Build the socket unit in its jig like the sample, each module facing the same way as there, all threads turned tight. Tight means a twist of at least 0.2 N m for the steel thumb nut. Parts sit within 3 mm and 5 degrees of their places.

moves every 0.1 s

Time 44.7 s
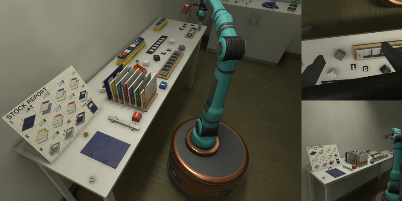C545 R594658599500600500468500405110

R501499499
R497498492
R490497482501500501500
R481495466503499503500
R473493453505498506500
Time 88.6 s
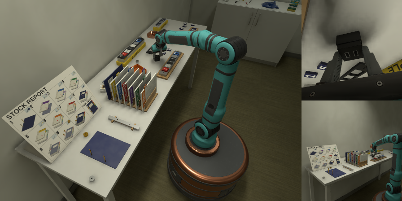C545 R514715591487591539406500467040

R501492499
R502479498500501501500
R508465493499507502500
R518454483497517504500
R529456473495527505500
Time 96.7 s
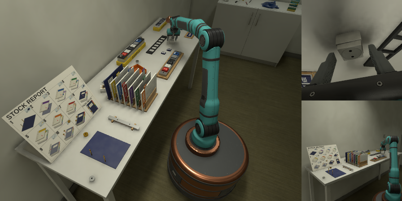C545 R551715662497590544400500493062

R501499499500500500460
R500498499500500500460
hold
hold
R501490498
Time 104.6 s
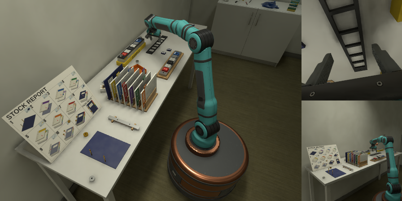C545 R514709645520589540410500544076

R512523524
R511526523
R510527518
R506521511
R504513505
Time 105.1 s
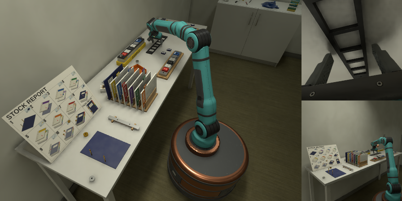C545 R518720654520590540410500544076

hold
R501501500
hold
hold
R501498499500500500460
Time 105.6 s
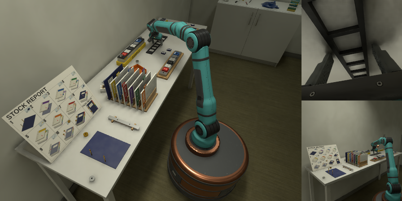C545 R518721655520590540410500544074

R501498499500500500460
R501498499500500500460
R500498499500500500490
R501496499500500500490
R506485498500500500490
R511471496
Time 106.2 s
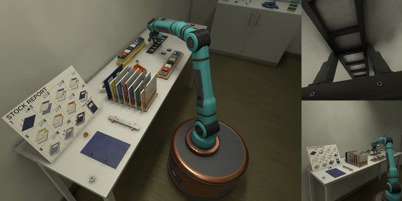C545 R519719655520590540410500544057

R518457485
R522450471
R522457451
R520469435
R517483424500499500500
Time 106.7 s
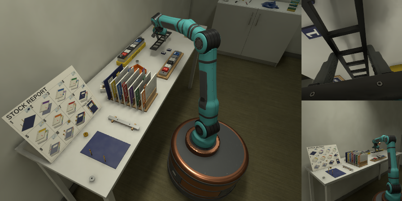C545 R527704638520589540410500544057

R516491419
R516496418
R517497417
R519497418
R521497418
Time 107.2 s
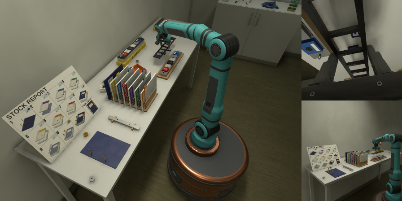C545 R533702605519589541410500543057

R523498419499499500500
R523499421
R522503428
R519508439
R513512459
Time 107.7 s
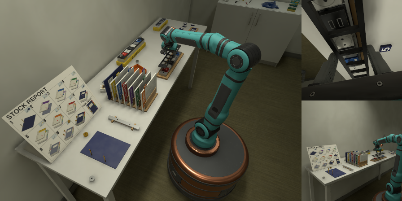C545 R541704576519589541409500542057

R507513478
R503510491
R501507497
hold
hold
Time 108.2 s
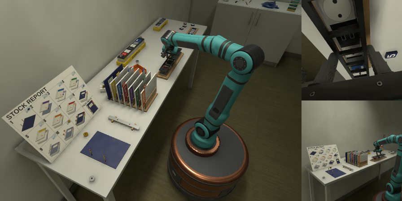C545 R542708572519590540410500543057

R501499500
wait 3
R501501499
R501504499
R501506500
R501506500
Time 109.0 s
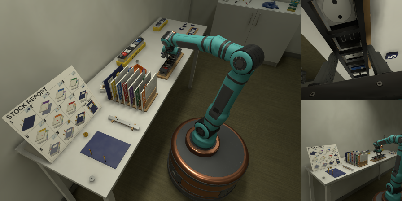C545 R542709572519590540410500543057

R501506499
R501506499
R501506499
R501505499
hold
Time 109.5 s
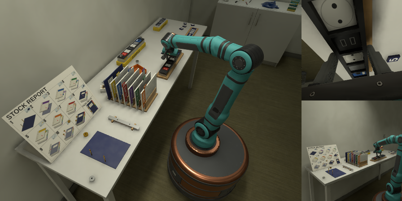C545 R542712572519590540410500543057

hold
hold
hold
R501501499
R501503499
R501504499
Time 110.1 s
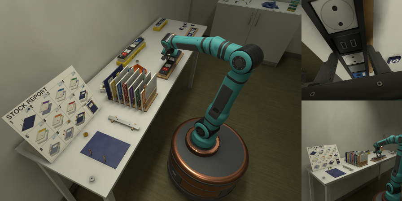C545 R542713572519590540410500543057

R500504499
hold
hold
R501501499500500500513
hold
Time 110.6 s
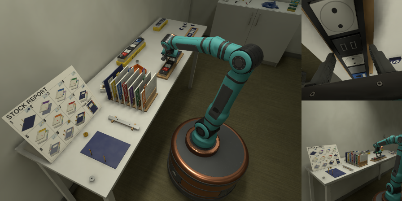C545 R542714572519590540410500543070

hold
hold
R501497499
R500487496
R499476490500499501500
R496471473499497506500
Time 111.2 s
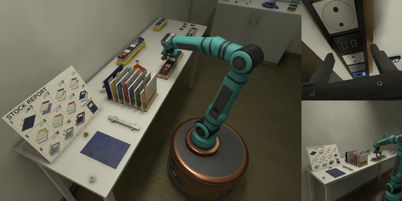C545 R542711571519590540409500542070

R494473454497495512500
R492479438494491520500
R490483428492488525476
R489487424492484525500
R489488421493482521500
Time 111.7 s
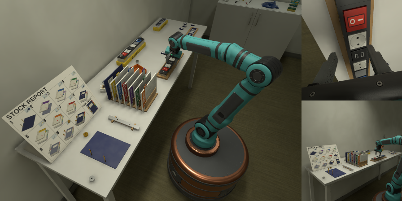C545 R538703548491593534407479531047

R489490420495479513500
R488490420497477506500
R488491420499475501500
R489491420500474499500
R490492422500473499500
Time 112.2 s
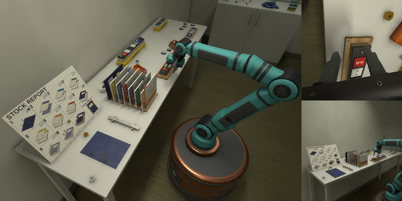C545 R533699519473593526404471506046

R490492425499473499500
R490492427499474499500
R490492429499474500500
R490492430499475500500
R489493432498475500500
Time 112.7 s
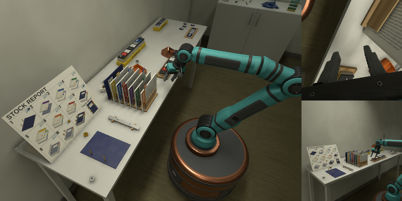C545 R528696488467593515408473470046

R488493433498476500500
R486494433498476500500
R485494433499476500500
R481494432499475500500
R477494430499474501500
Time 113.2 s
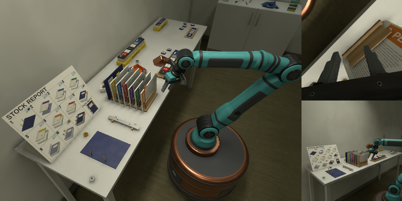C545 R522693459464593502426473439046

R472495428500473501500
R468496427501473501500
R463497428501473501500
R460497429502473502500
R457498431503473503500
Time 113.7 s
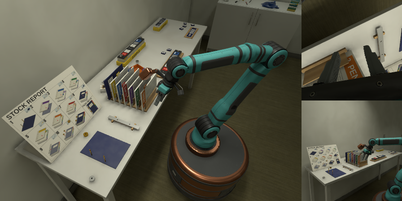C545 R508691430465593491454474415046

R454499433504473504500
R451500434504473504500
R450500436505473504500
R450500436505473504500
R450500437506474505500
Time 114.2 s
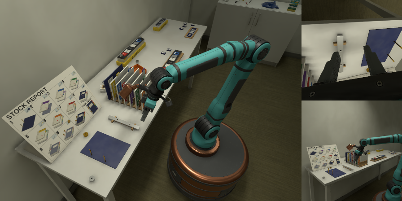C545 R488691404465592484490479403046

R449500437506474506500
R450500437506474506500
R449500437506474506500
R449500438506475506500
R450501438506476505500
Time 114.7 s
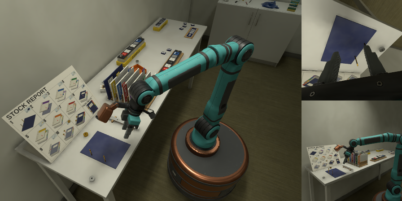C545 R467691379465592480527490404046

R450501438506478503500
R452503440508481498500
R454505443511485491500
R458510448514488485500
R462515452515491481500
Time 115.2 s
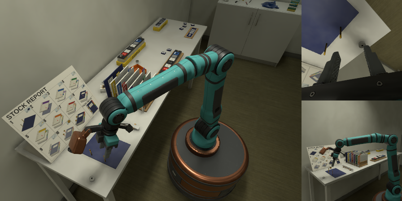C545 R447693355476596485551499414046

R467521458514493480500
R473528467512495483500
R481531477509497487500
R490526486
R496517493
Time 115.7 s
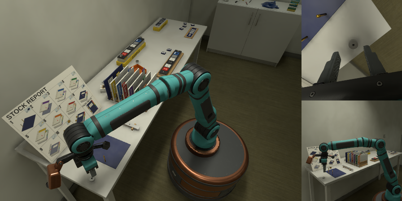C545 R435704342499600500557500418046

R500508498501500499500
hold
hold
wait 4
R501498502
R501497502
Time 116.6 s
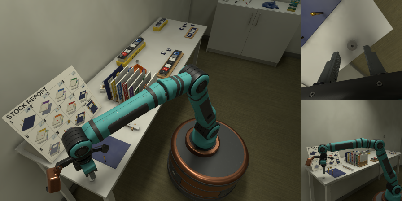C545 R435707341500600500557500418046

hold
hold
hold
R500511499
R498523498
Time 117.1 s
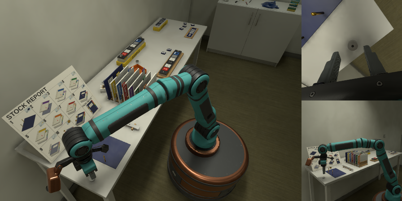C545 R435708342500600500557500418046

R497536497
R497539497
R499531499
R499518500
R500507500
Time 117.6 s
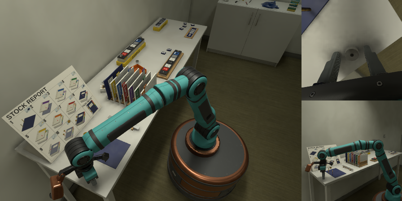C545 R433721341500600500557500418046

hold
hold
hold
R501498501499499500460
R501498501499499500460
R501498501500500500460
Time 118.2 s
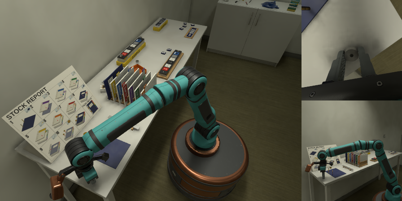C545 R433721341500600500558500418025

R502498501500500500475
R502496501
R502484501499500501500
R503469503498500502500
R509454512494499508500
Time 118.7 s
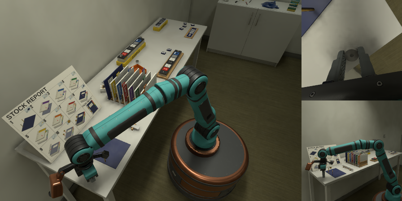C545 R434716341499600499557500418025

R518447523490498515500
R527451535487496521500
R533461542486494524500
R537474549488492522500
R542483555492490519500
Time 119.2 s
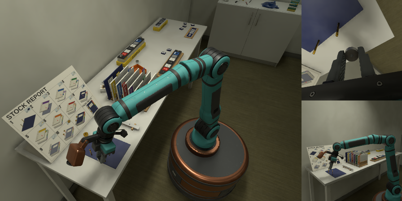C545 R445700356472594481563503423025

R547489561498488514500
R550493564504486510500
R551496566507485506500
R551498566509484504500
R551499567510484504500
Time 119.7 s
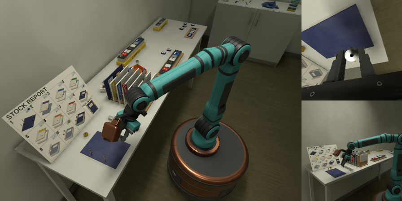C545 R466698382464591479577516438025

R551499567510483504500
R552499567511483503500
R552499567511483503500
R552499567511483502500
R551498567511484502500
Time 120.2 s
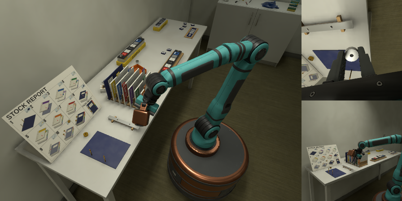C545 R487698409464592484588528462025

R551498567512484502500
R551499567513484502500
R552499567513483502500
R552499567513483502500
R550498568514484502500
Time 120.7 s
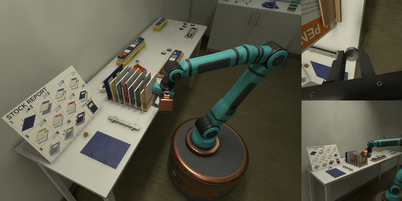C545 R506698434464593490593535486025

R548499569515484501500
R543499568516485500500
R537499567516486499500
R531500565516487498500
R524500565515488498500
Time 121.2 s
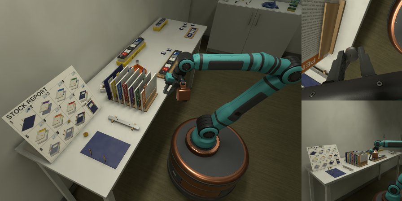C545 R525698463464593502592535517025

R519501564515488497500
R514501565515488497500
R508501566515489496500
R504502567514489494500
R498502570511489491500
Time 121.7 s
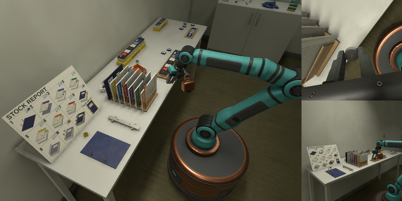C545 R530699489467593514588525539025

R494503572507490487500
R490504574500491482500
R489505574494492478500
R489507573490494477500
R489510570489496480500
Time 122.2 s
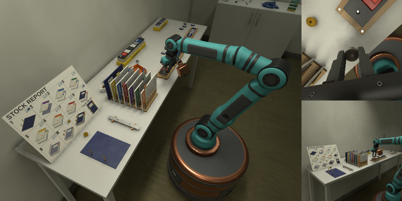C545 R527702518490599506586505550025

R491511555492498486500
R495511537495499492500
R498508520
R499506510
hold
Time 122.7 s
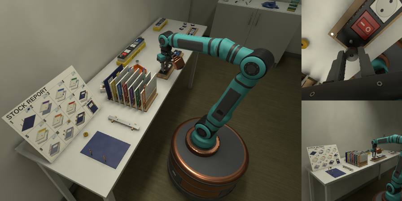C545 R526706531500600500586500551025

hold
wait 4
R500499499
R500500498
hold
hold
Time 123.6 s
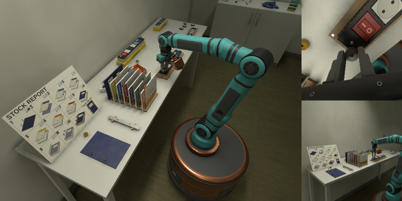C545 R525707531500600500586500551025

hold
R500500503
R499501506
R498503508
R498504507
R499505505
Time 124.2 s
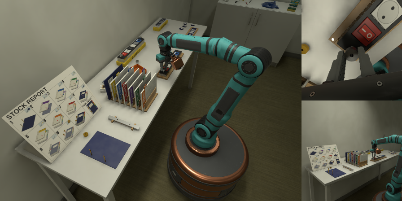C545 R524708534500600500586500551025

R500505503
R501504501
R501504500
R501505499
R501505499
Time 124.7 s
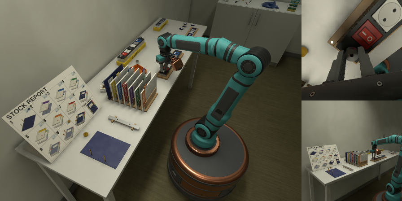C545 R524710534500600500586500551025

hold
hold
hold
R501500499500523500500
R501500499500546500500
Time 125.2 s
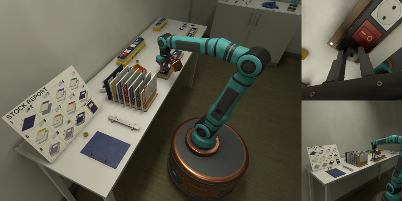C545 R524711534500600500591500541025

R501500499500564500500
R501500499500570500500
R501500499500571500500
R501500499500572500500
R501500499500572500500
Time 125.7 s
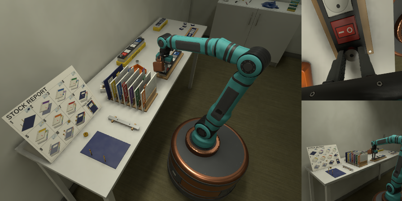C545 R524711534500600500584500445025

R501500499500572500500
R501500499500572500500
R501500499500572500500
R501500499500572500500
R501500499500573500500
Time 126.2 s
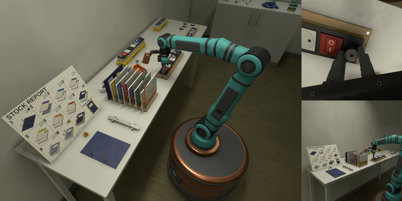C545 R524711534500600500496500400025

R501500499500573500500
R501500499500572500500
R501500499500572500500
R501500499500572500500
R501500499500572500500
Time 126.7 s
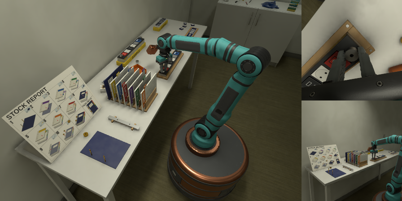C545 R524711534500600500412500453025

R501500499500572500500
R501500499500572500500
R501500499500573500500
R501500499500573500500
R500500499500572500500
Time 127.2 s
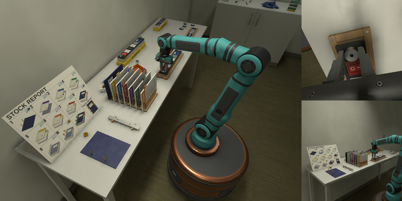C545 R524711534500600500414500552025

R500500499500572500500
R500500499500572500500
R500500499500572500500
R500500499500572500500
R500500499500572500500
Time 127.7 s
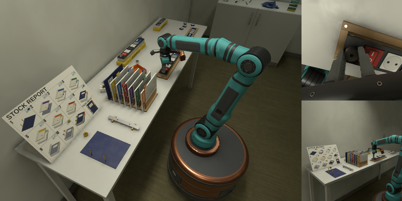C545 R524711534500600500501500600025

R500500499500569500500
R500500499500550500500
hold
hold
hold
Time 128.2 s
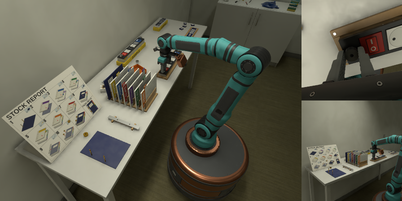C545 R524711534500600500552500585025

hold
hold
R501499499500477500510
R500499499500455500500
R501499499500437500500
R501499500500431500500
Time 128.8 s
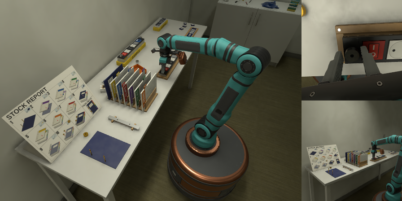C545 R524711534500600500516500599035

R501499500500430500500
R501499500500429500500
R501499499500429500500
R501498499500429501500
R501499499500430501500
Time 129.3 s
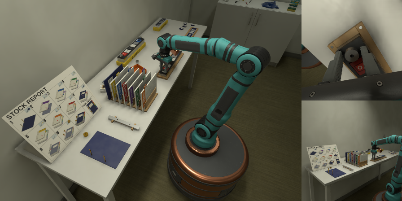C545 R524711534501600499425501566035

R501499499500430501500
R501499499500430501500
R501499499500429501500
R501499500500429501500
R500499500500429500500
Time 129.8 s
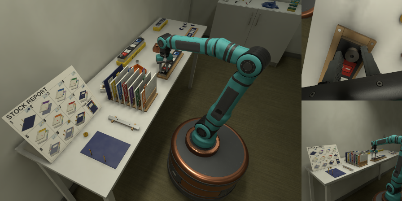C545 R524711534500600500402500481035

R500499500500430500500
R500499499500430500500
R501499499500430501500
R501499499500429501500
R501499500499429501500
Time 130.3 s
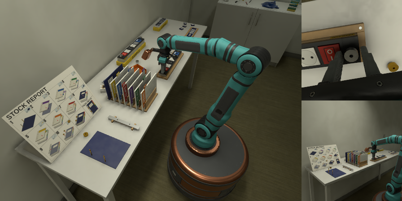C545 R524711534500600500464500407035

R501499500499430500500
R501499500499430500500
R501499499500430500500
R501499499500429500500
R501499499500429500500
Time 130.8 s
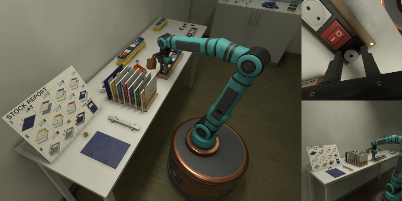C545 R524711534500600500568500427035

R501499500500431500500
R500499500499448500500
R500499500500470500500
hold
hold
